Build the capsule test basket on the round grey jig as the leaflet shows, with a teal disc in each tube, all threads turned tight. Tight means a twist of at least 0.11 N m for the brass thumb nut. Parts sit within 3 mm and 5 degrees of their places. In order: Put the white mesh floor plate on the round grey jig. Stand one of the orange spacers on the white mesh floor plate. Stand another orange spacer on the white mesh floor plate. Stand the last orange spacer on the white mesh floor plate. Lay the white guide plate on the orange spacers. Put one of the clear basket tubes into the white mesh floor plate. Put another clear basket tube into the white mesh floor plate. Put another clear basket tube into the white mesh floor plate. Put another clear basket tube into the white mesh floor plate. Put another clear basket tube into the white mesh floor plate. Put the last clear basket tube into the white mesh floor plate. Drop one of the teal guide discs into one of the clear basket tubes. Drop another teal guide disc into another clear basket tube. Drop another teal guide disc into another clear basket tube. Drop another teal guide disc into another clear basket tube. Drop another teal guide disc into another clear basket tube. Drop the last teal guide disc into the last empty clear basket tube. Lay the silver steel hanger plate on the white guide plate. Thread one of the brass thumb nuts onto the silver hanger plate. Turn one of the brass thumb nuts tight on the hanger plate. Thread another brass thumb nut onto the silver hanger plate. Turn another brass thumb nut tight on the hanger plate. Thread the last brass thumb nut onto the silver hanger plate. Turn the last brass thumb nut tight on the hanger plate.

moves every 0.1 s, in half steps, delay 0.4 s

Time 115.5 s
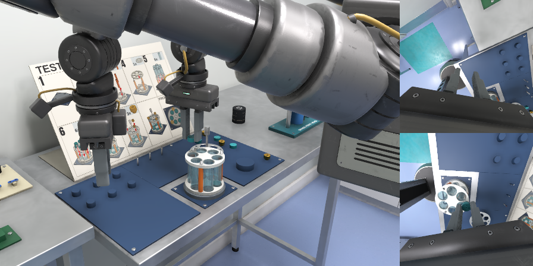C525 R496598453500600500411500546020e535502495 L459589396500600500486500599029e461498339

hold
R502498500500498500500
hold
hold
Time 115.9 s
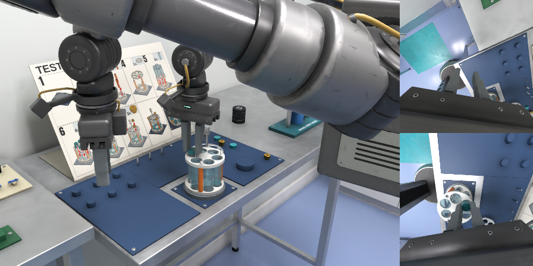C525 R496603450500600500411500546020e533506492 L459589396500600500486500599029e461498339

R500504500
R500506502
R500508500
R500508500
hold
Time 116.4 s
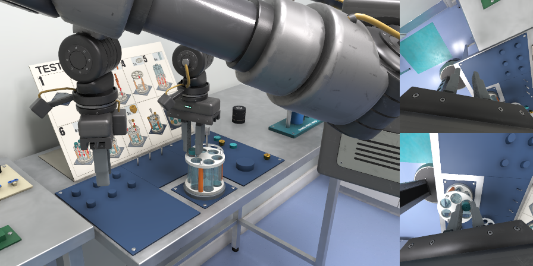C525 R497603450500600500411500545020e533506492 L459589396500600500486500599029e461498339

hold
hold
R500500500500500500510
R500500500500500500509
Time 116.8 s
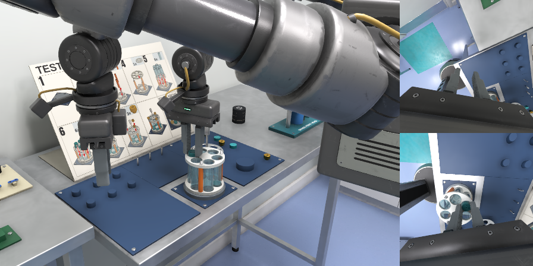C525 R496605450500600500411500545020e533507492 L459589396500600500486500599029e461498339

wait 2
R502496500
R502482502500502500500
R503466506500504500500
R512456520500508500500
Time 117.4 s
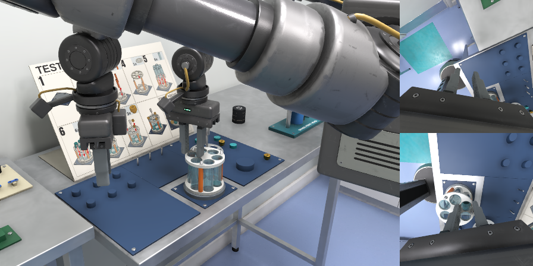C525 R496605450500600500411500545029e533507492 L459589396500600500486500599029e461498339

R522454537500512500500
R531460558500518500500
R539470573500524500503
R547490589500528500500
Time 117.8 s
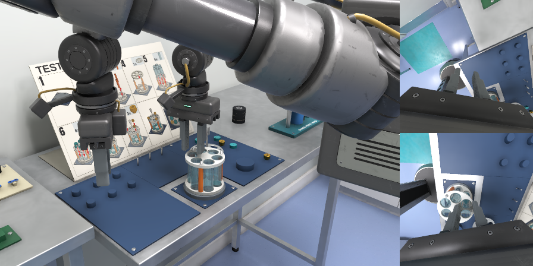C525 R497601450500600500411500546029e533505492 L459589396500600500486500599029e461498339

R553508595500530500500
R554526597500532500500
R552536597500532498500
R551548593500532498500
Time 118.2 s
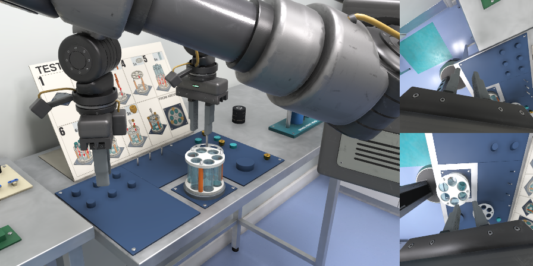C525 R503593463500600500419500558032e542499508 L459589396500600500486500599029e461498339

R547556589500532500500
R544568580500534500500e543544562
R540574571500532500500e536550551
R530570554500526500500
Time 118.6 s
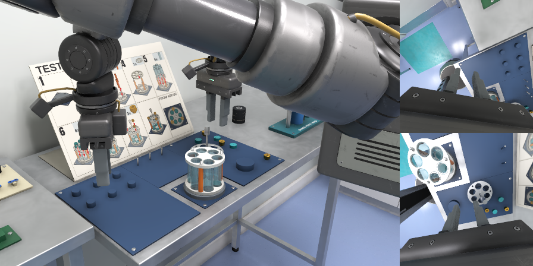C525 R514598482500600500433500575032e552504525 L459589396500600500486500599029e461498339

R523562541500522500503
R513544526500516500500
R508530517502510500500
R505514509
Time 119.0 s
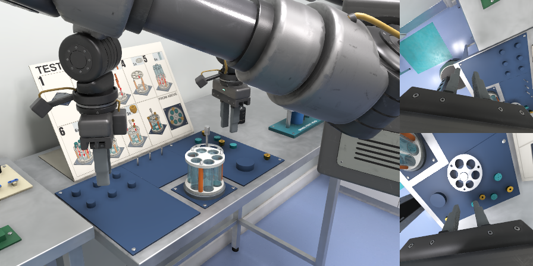C525 R522612498500600500452500588032e560514537 L459589396500600500486500599029e461498339

hold
R500500498500500500500
hold
hold
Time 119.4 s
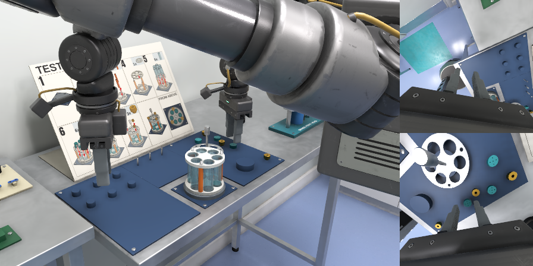C525 R525620503500600500460500592035e562519539 L459589396500600500486500599029e461498339

hold
hold
R500510502
R500520502
